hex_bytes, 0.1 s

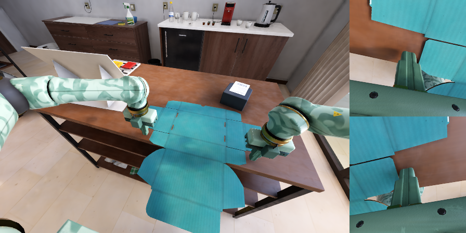R 281 428 216, 0 100 1, 96 0 -27, 0. L -123 427 327, 0 100 1, 96 0 -28, 0. Base. Head 16 46. Camera 453, 0 72 70, 100 0 0

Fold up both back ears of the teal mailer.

802800816800800800FF67FE801817800800800FF9800800800800800
